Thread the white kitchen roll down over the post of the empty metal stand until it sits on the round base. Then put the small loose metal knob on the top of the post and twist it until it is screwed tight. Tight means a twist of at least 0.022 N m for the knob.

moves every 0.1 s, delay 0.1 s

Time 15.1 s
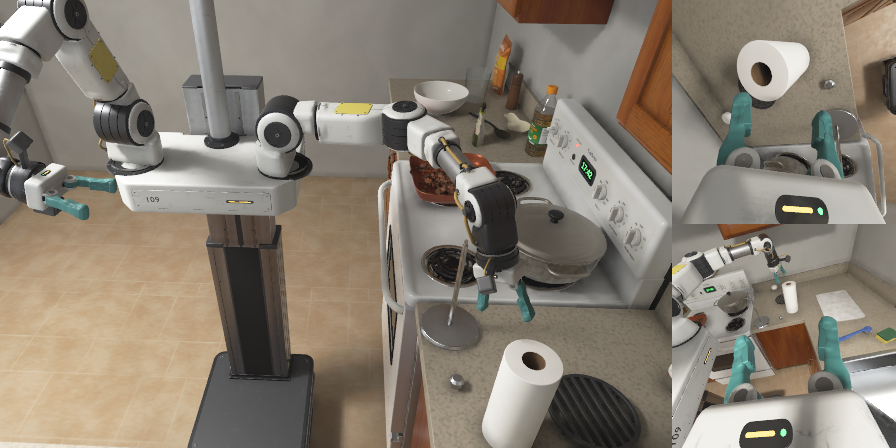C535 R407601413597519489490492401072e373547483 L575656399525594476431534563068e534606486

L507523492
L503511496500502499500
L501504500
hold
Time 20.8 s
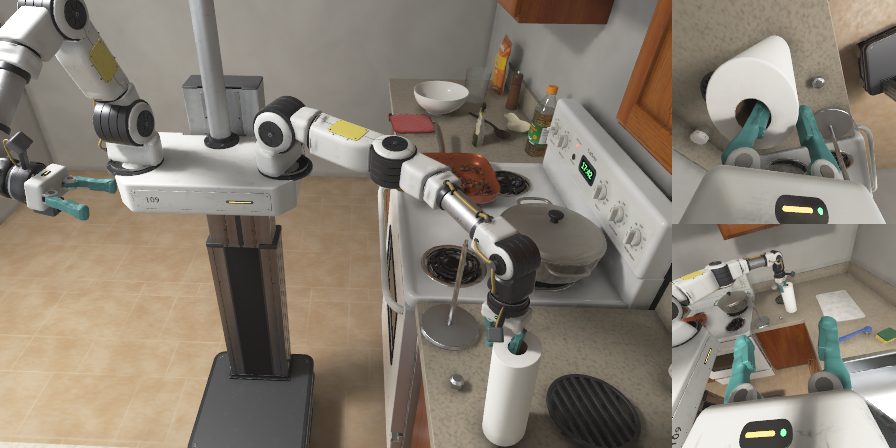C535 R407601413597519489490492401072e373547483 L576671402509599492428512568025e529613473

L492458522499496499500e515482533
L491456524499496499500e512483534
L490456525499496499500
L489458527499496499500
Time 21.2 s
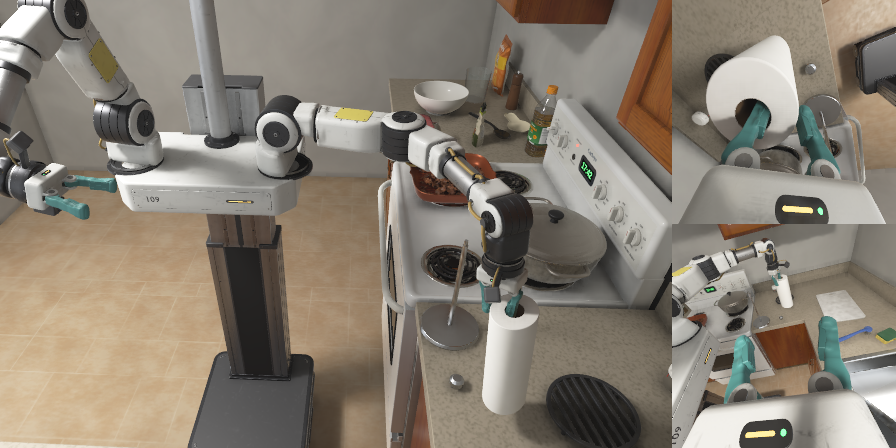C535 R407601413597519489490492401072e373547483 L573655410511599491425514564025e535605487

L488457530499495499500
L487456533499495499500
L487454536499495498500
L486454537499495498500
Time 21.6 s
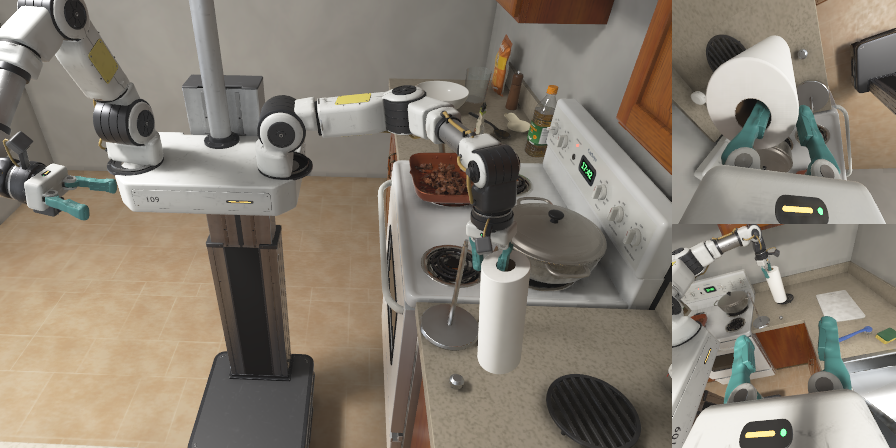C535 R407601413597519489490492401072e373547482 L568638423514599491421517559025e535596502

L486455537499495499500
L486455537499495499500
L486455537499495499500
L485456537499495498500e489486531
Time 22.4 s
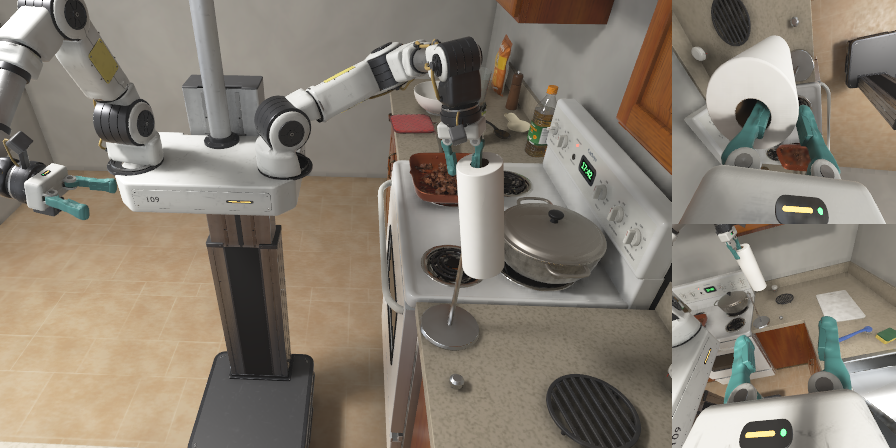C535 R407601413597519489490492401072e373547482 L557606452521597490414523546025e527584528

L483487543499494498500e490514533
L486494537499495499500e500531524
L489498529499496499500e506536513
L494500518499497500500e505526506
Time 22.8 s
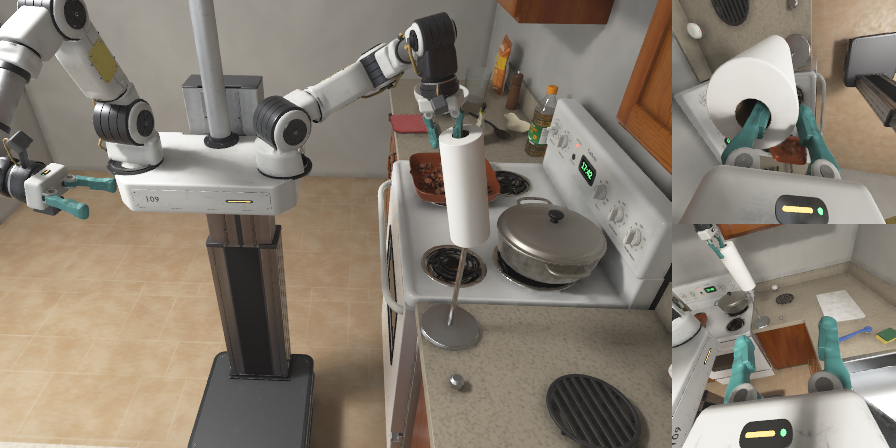C535 R407601414597519489490492401072e373547482 L552603467524597489412526539025e525592538

L496500509500498500500e502513503
Le501505500
hold
hold
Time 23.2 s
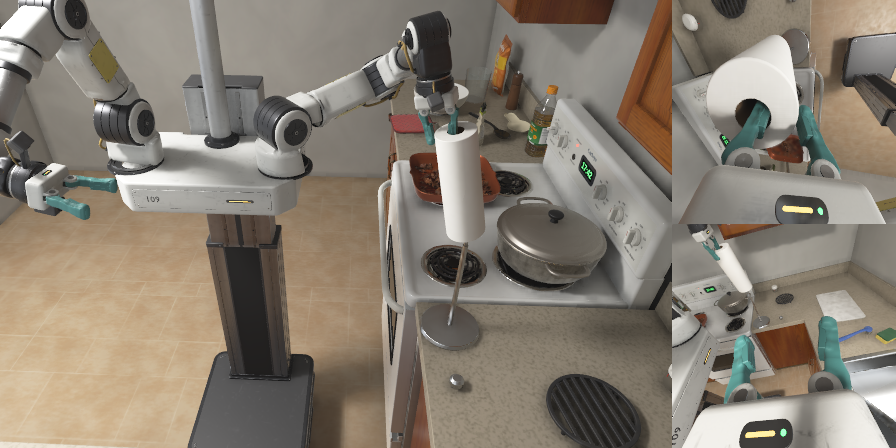C535 R407601413597519489490492401072e373547482 L551603468523597490411525539025e526596539

hold
hold
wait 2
L498499500
hold
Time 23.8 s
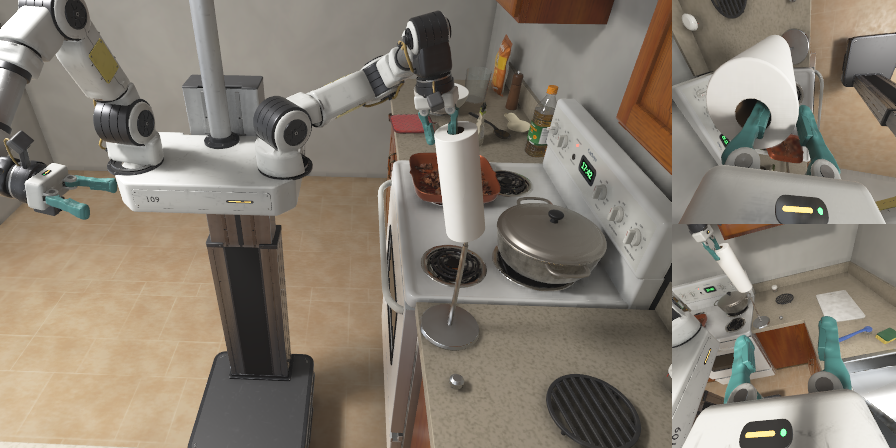C535 R407601413597519489490492401072e373547483 L551603468523597490411525538025e526596539

hold
L499499501
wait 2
L499503501
L500509501
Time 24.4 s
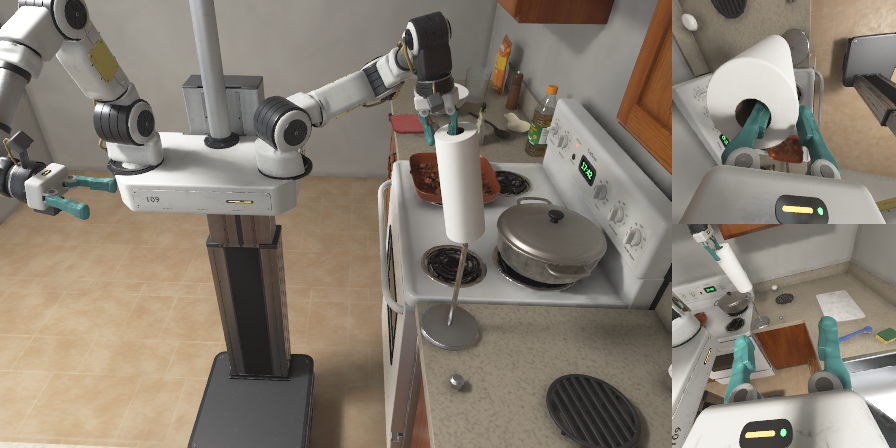C535 R407601413597519489490492401072e373547483 L551604468523597490411525539025e526596539

L503516500e502514502
L505520499500500501500
L507525497501500503500
L509528495502500504500e502506498
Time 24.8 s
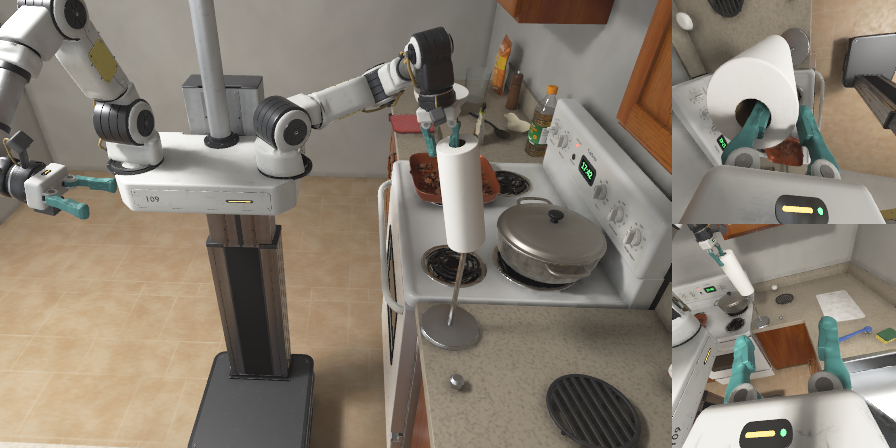C535 R407601413597519489490492401072e373547482 L554612468521597491411523539025e527602539

L511535494504500506500e501499498
L513541493504500507500e501498498
L512547495503500507500
L509549496503500506500
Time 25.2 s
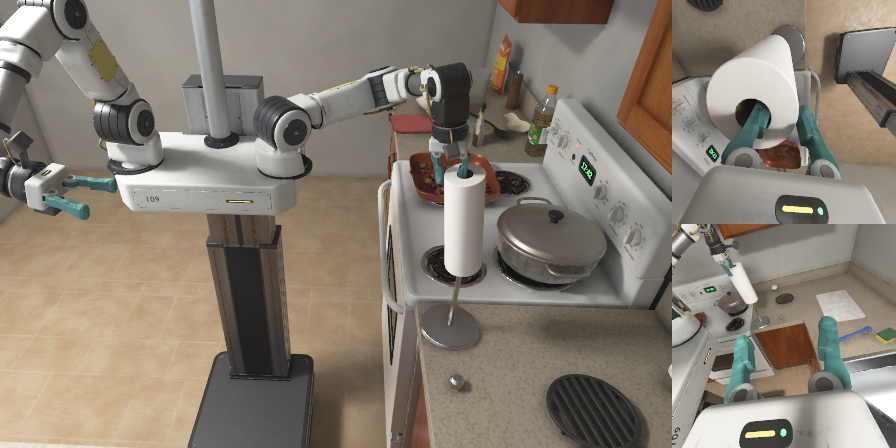C535 R407601413597519489490492401072e373547482 L559629465512599496409512540025e528603538

L505552498502500505500
L502551499501500504500
L500548500
L500542500e499522500
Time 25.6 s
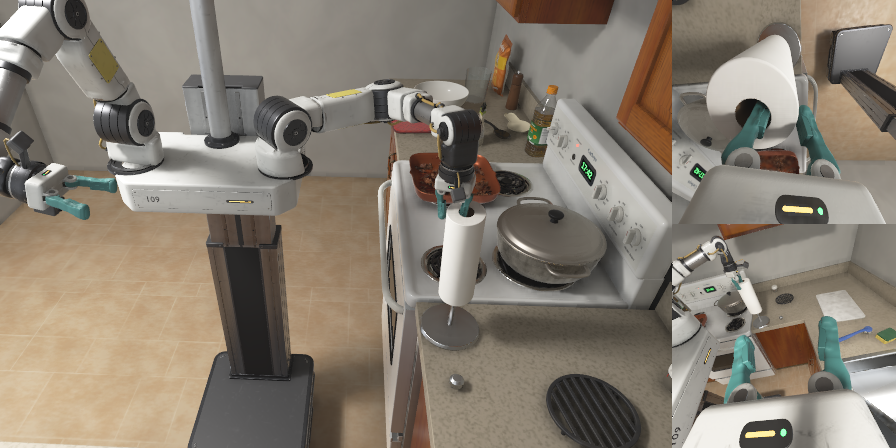C535 R407601413597519489490492401072e373547482 L561650464506600498408506540025e528611537

L499539500
L499537500
L499529501
L500519501
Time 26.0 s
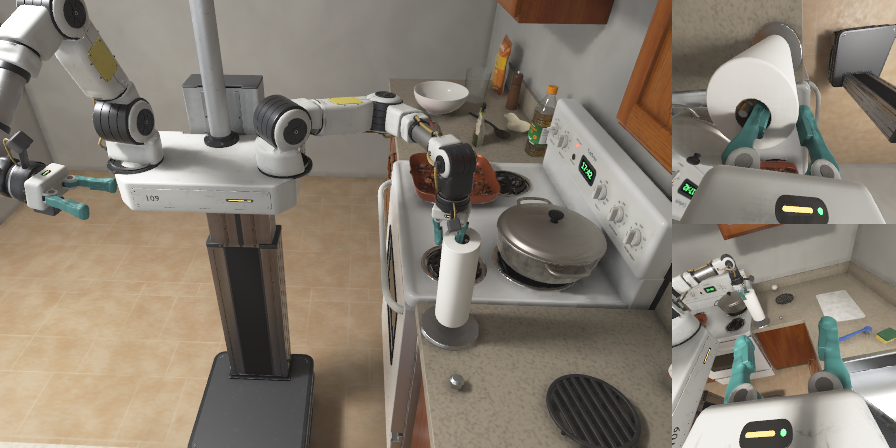C535 R407601413597519489490492401072e373547482 L562666464506600498408506540025e528618537

L499514501
L498512501
L498509501
L499507501
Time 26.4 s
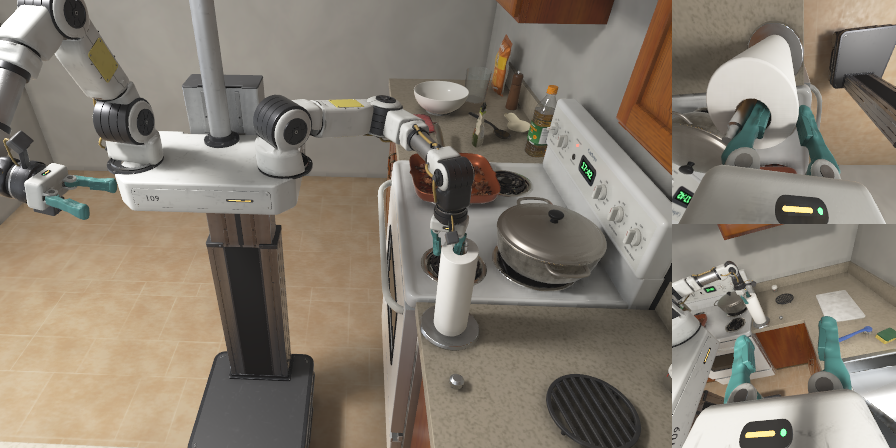C535 R407601413597519489490492401072e373547482 L562671464506600498408506540025e527620538

hold
hold
hold
L499501501501500500513
hold
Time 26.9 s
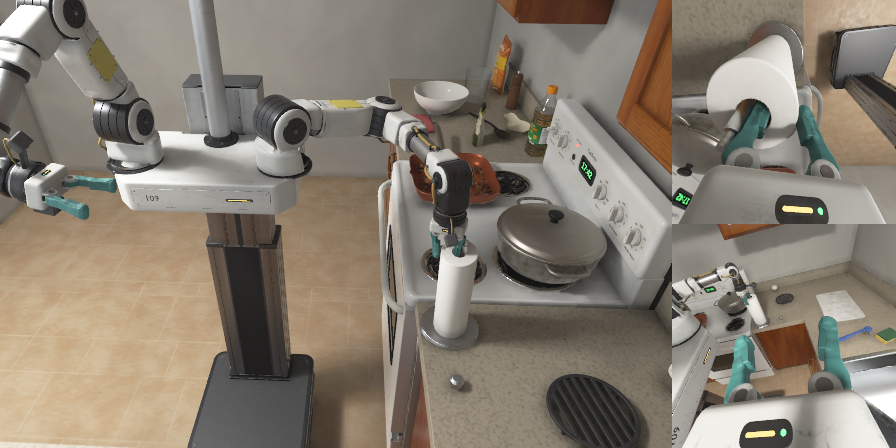C535 R407601413597519489490492401072e373547482 L562672464506600498408506540025e527620537

hold
hold
L500497500
L501486500499499500500
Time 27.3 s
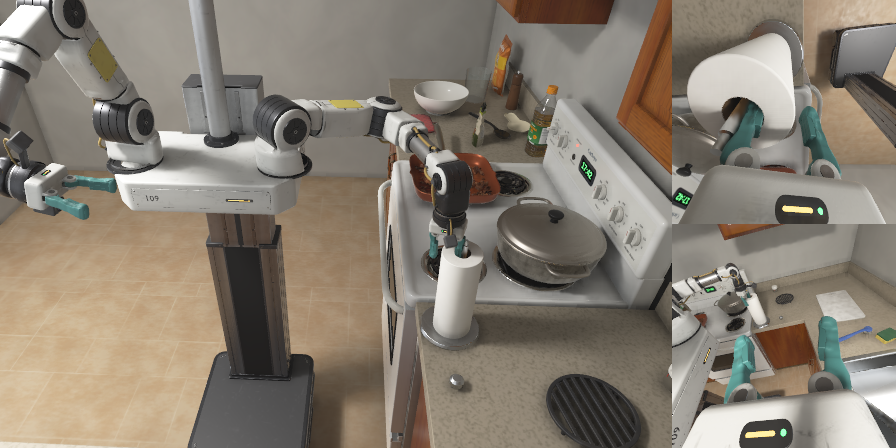C535 R407601413597519489490492401072e373547482 L561673464506600499408506540037e527620537

L501473499499497500500
L500460500499496500500e502488500
L499454496498494499500
L500461483497490499500
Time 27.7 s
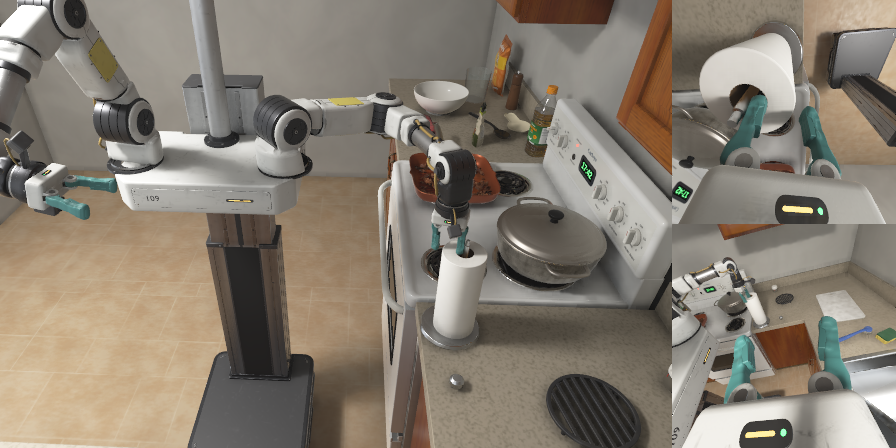C535 R407601413597519489490492401072e373547482 L562662464505600498407506536038e528616537

L501473468495485499500
L502487457495482500500
L502497452494481500500
L502503452494481499500e511505464
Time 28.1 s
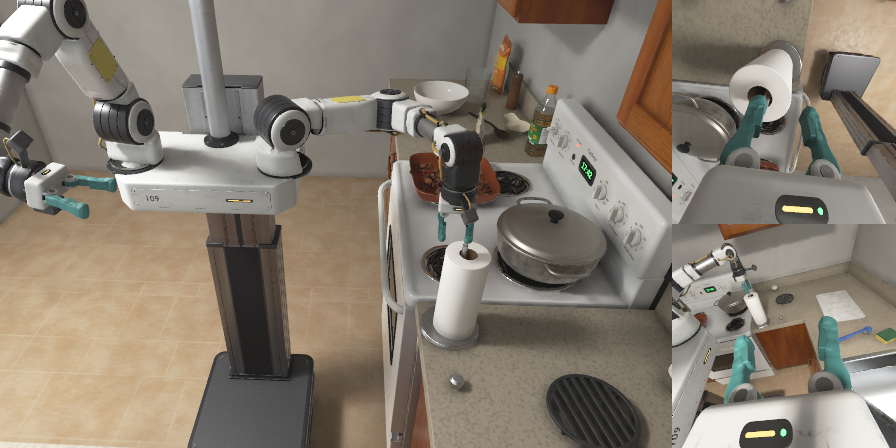C535 R407601413597519489490492401072e373547482 L563653451507600493401508515038e533613526

L501507455494481499500
L500513461494480499500
L500521467493480499505
L499530474493481499500
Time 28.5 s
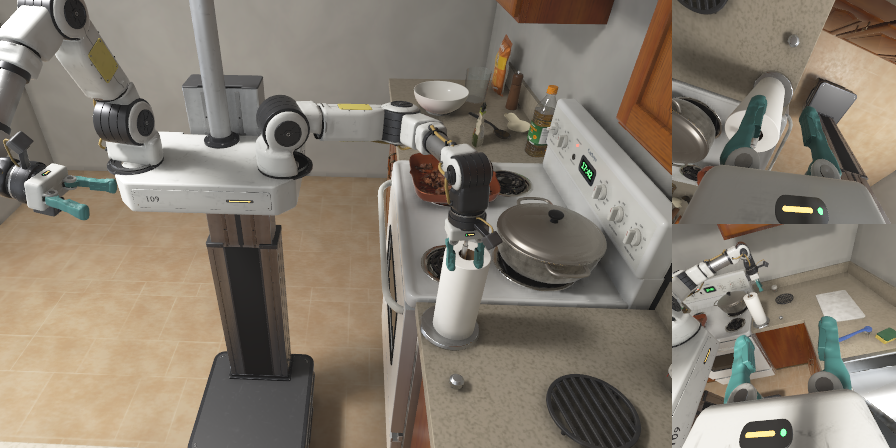C535 R407601413597519489490492401072e373547482 L564659431510599487402508484038e536616513

L499538480494481499509
L499547486494481499500e496527494
L498553491494480499504
L498555494494480499500
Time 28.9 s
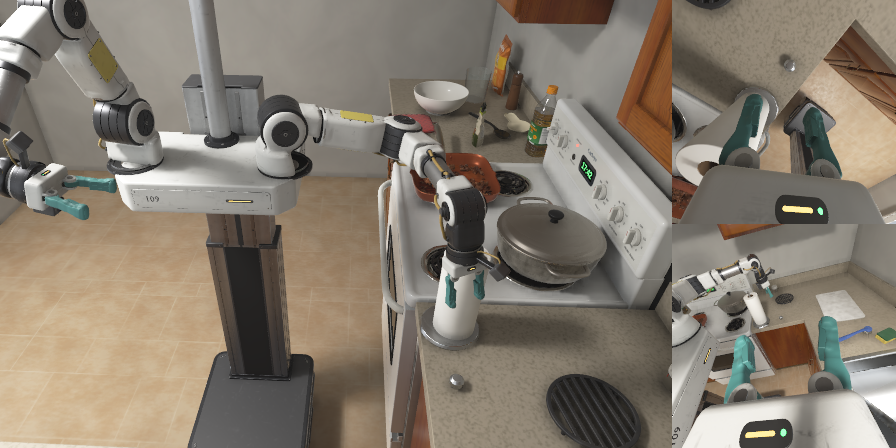C535 R407601413597519489490492401072e373547482 L564677424515597483410507458051e535626509

L498555494493481499504
L498556494493481499500
L498554495494481499503e488531492
L497547496495484499500
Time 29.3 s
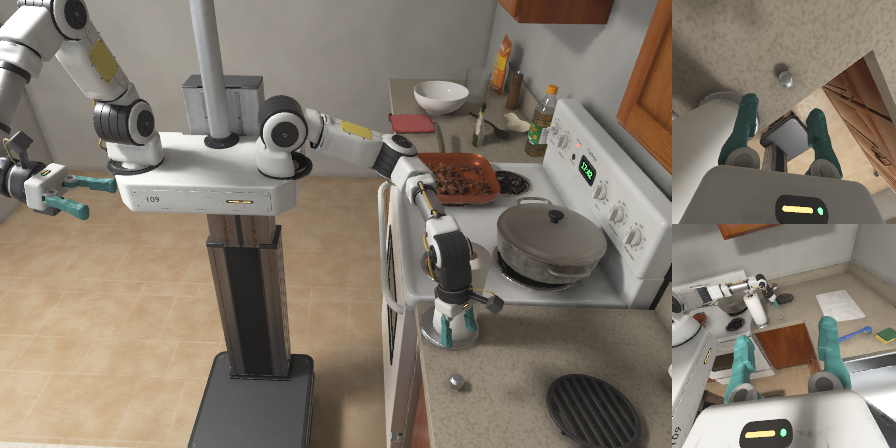C535 R407601413597519489490492401072e373547482 L564697422520596480422503437057e531637507

L497537497496487499500
L498523499497492499500
L499511500498496500500
hold
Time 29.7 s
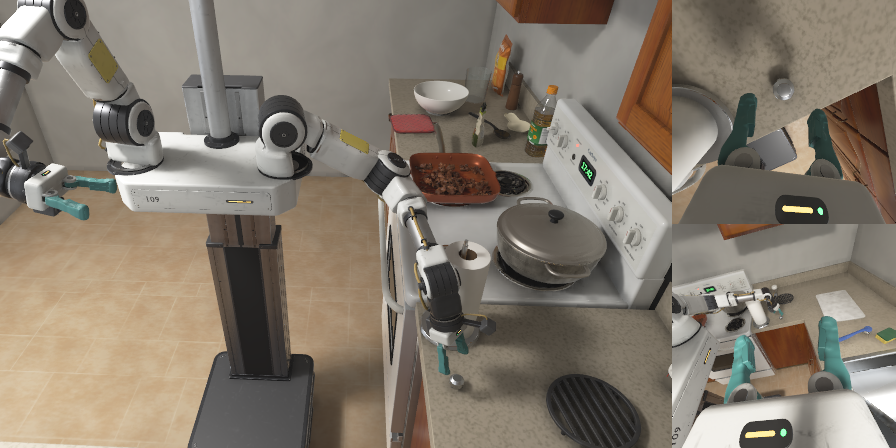C535 R407601413597519489490492401072e373547482 L563710420524595479433500426058e529642504

hold
L499499501
hold
hold
L500506500
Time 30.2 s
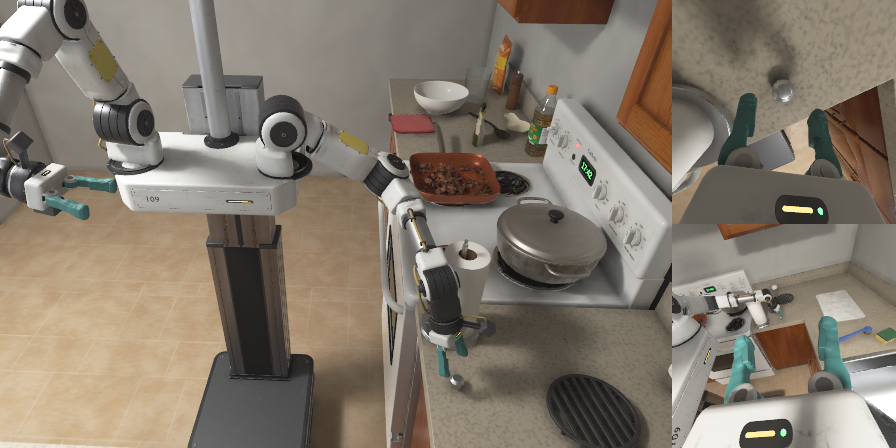C535 R407601413597519489490492401072e373547482 L563711420523595479433500425058e529643504

L502514499
L503520498501500500500
L503520497
L502517497
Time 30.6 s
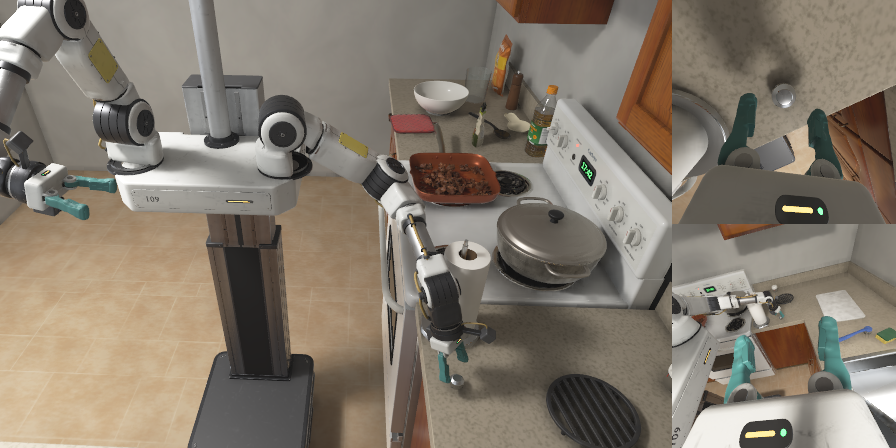C535 R407601413597519489490492401072e373547482 L565717419523595480433500425058e527644500

L502512499
L501508499
L501506500
hold
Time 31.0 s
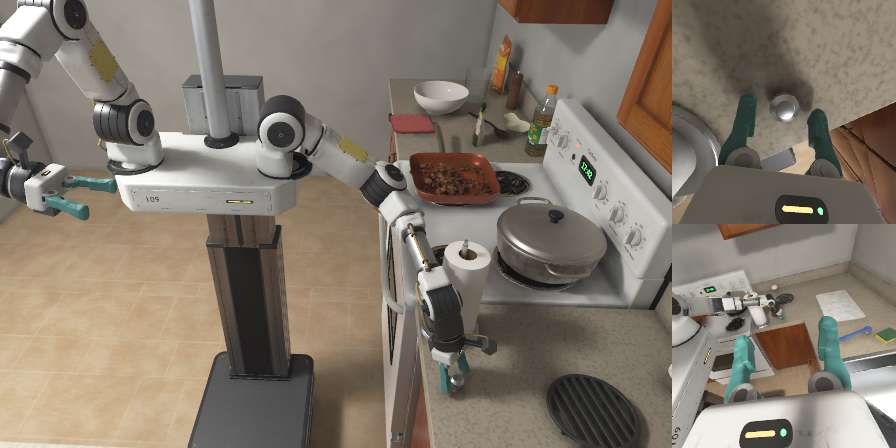C535 R407601413597519489490492401072e373547483 L566723418523595480433501425058e526646497

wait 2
L499499501500500500460
L499499501500500500460
L499499501500500500460
hold
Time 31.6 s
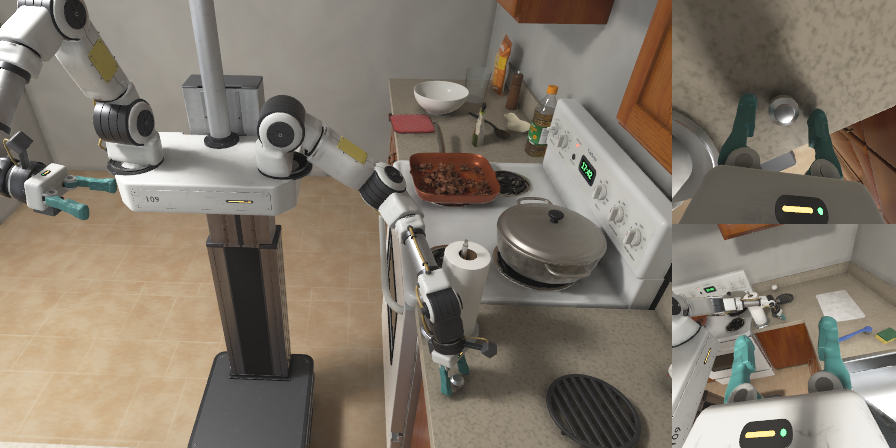C535 R407601413597519489490492401072e373547482 L566723418523595480433501425058e526646497

hold
L499498501499500500460
L499498501499500500490
L499499501500500500490
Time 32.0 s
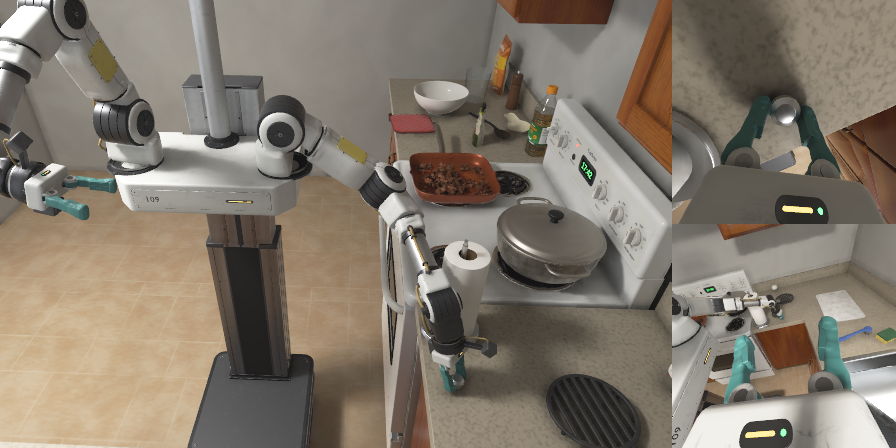C535 R407601413597519489490492401072e373547482 L566723418523595479433500425030e526646497

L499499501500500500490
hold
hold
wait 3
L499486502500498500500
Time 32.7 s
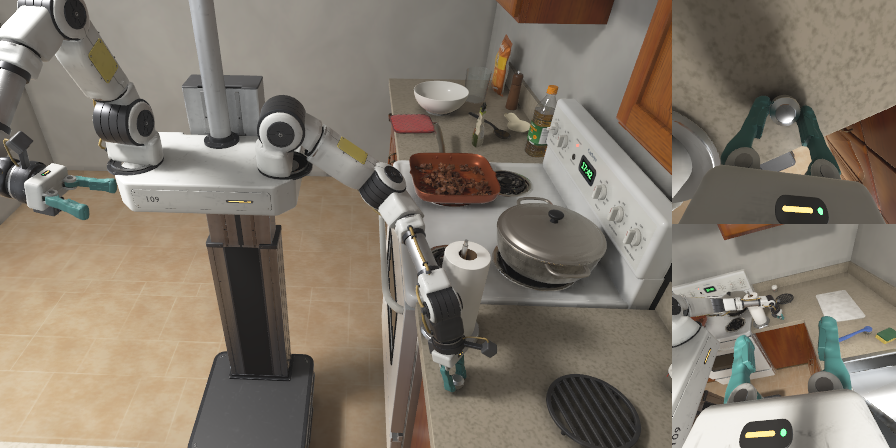C535 R407601413597519489490492401072e373547482 L566723418523595479433500425030e526646497

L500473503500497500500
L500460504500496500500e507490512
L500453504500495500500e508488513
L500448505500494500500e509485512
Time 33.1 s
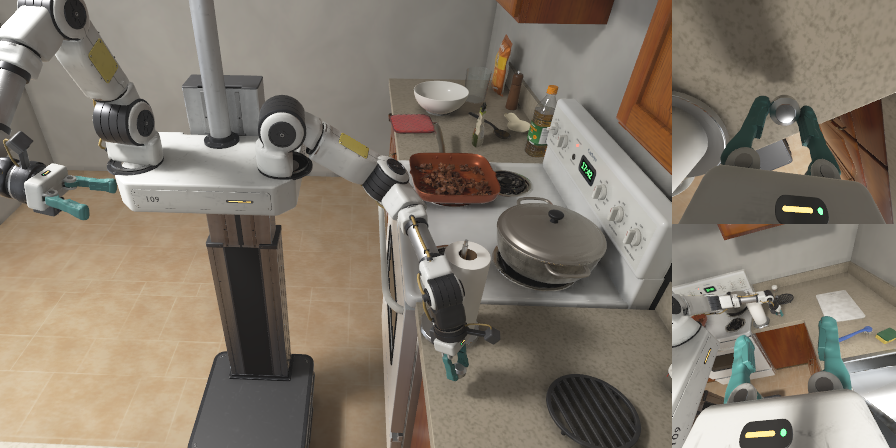C535 R407601413597519489490492401072e373547482 L566707419525595481438500421031e529642502

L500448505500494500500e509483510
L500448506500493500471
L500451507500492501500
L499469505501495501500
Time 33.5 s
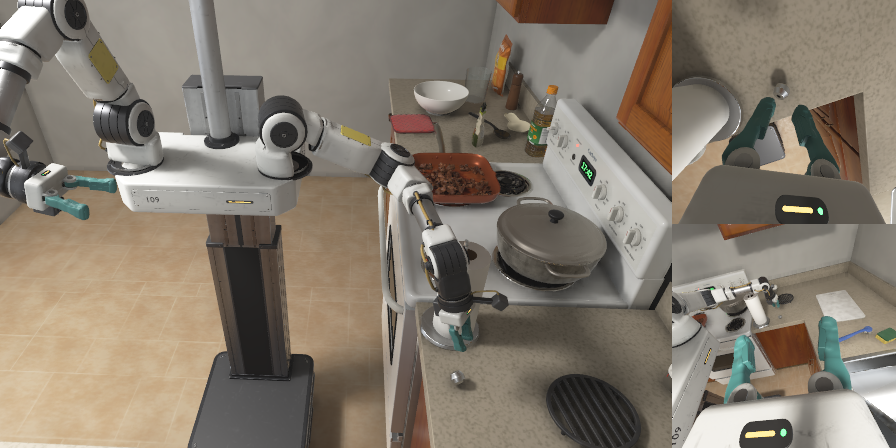C535 R407601413597519489490492401072e373547482 L566690421526595483445500416020e532635506

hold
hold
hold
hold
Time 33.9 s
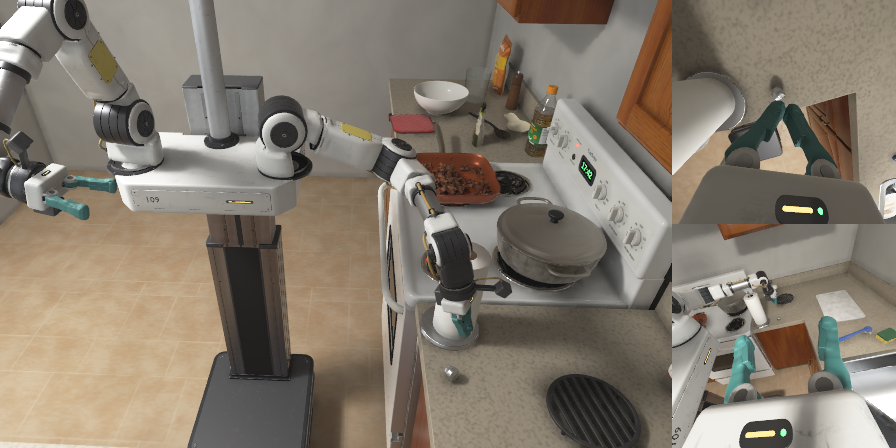C535 R407601413597519489490492401072e373547483 L566687421526595484447500415000e533634506

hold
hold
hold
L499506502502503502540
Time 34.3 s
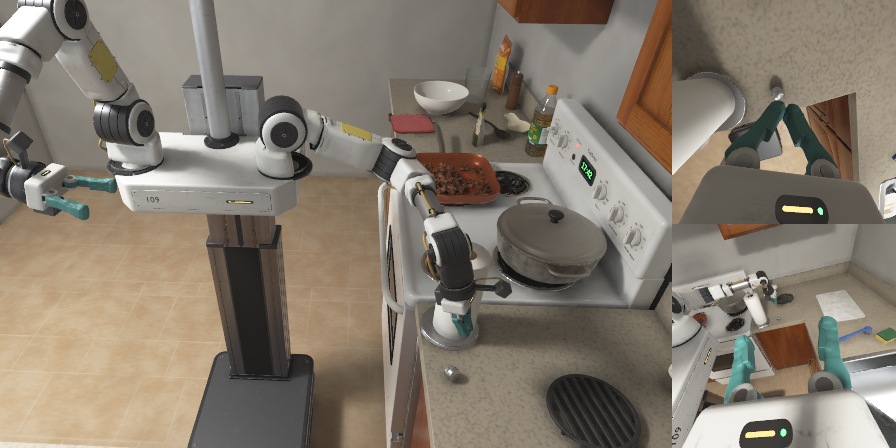C535 R407601413597519489490492401072e373547483 L566687422526595484446500416000e533634506

L498514502504506505540
L497522501507508507540
L497525501508510509540
L497528502509511510540
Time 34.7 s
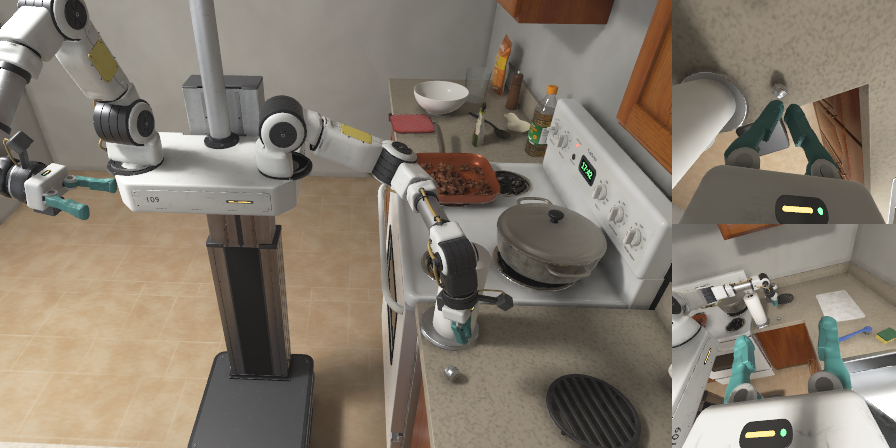C535 R407601413597519489490492401072e373547483 L566695422516598490438502422023e532634501

L497528502509511510527
L497528502509511510500
L497526502508511509500
L497521503507509507500
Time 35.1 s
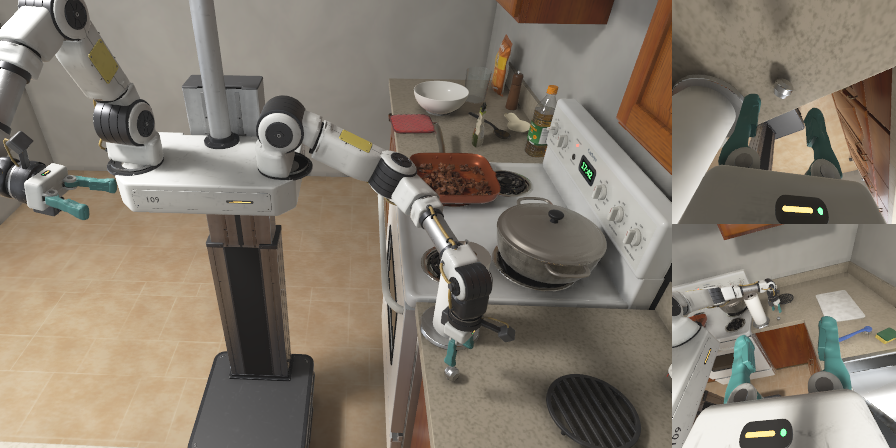C535 R407601413597519489490492401072e373547483 L565708422499600502425501434050e530636490

L497516503505507506500
L498509502503504504500
L499503501
hold
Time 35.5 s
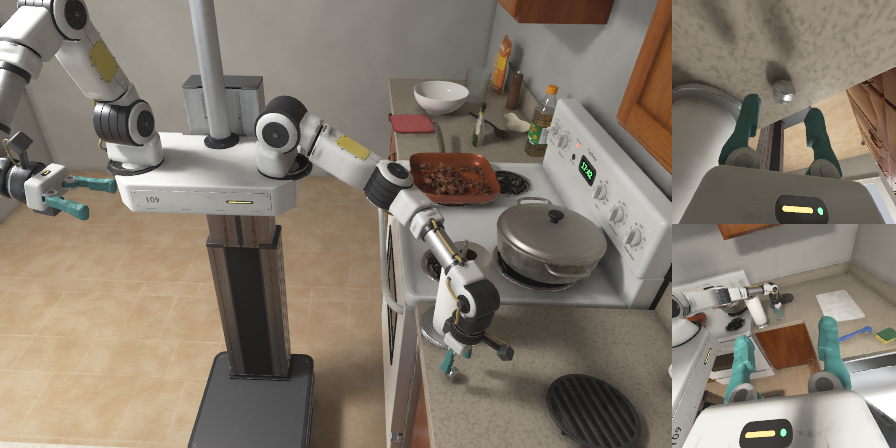C535 R407601413597519489490492401072e373547483 L565712422494600507422500437050e528637484

L499499501
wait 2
L499505501500502500500
L499512502500504500500
L498518502500506500500
